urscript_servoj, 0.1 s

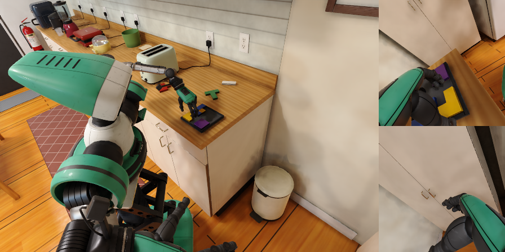R joints 24 44 54 141 -106 104 -87, 362 -349 329, 65 68 -36, 69 -72 -12, 96, tips 15 -12 123, 21 106 124, 4 106 125, -13 107 122, -28 104 102. L joints 80 129 -81 139 120 -51 -46, 279 354 52, 0 -1 -100, -72 70 -1, 75, tips 15 -1 124, 24 -92 126, 7 -91 125, -10 -41 64, -22 -40 57. Torso joints 248. Base. Camera 380 -525 737, -9 75 -66, 99 2 -11
servoj([0.4117, 0.7681, 0.9426, 2.4673, -1.8545, 1.8202, -1.5248]) # right
rq_move(0) # right
set_thumb([0.015, -0.012, 0.123]) # right
set_index([0.021, 0.106, 0.124]) # right
set_middle([0.004, 0.106, 0.125]) # right
set_ring([-0.013, 0.107, 0.122]) # right
set_little([-0.028, 0.104, 0.102]) # right
servoj([1.4036, 2.2547, -1.4146, 2.4198, 2.1022, -0.8852, -0.8024]) # left
rq_move(55) # left
set_thumb([0.015, -0.001, 0.124]) # left
set_index([0.024, -0.092, 0.126]) # left
set_middle([0.007, -0.091, 0.125]) # left
set_ring([-0.010, -0.041, 0.064]) # left
set_little([-0.022, -0.040, 0.057]) # left
set_torso([0.248])
set_base([0.000, 0.000, 0.0000])

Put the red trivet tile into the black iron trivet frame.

servoj([1.3816, 2.3157, -1.3189, 2.4127, 2.0703, -0.8545, -0.5766]) # left
rq_move(0) # left
set_thumb([0.015, 0.012, 0.123]) # left
set_index([0.024, -0.105, 0.125]) # left
set_middle([0.007, -0.105, 0.125]) # left
set_little([-0.021, -0.040, 0.059]) # left
set_base([0.000, 0.000, 0.0001])
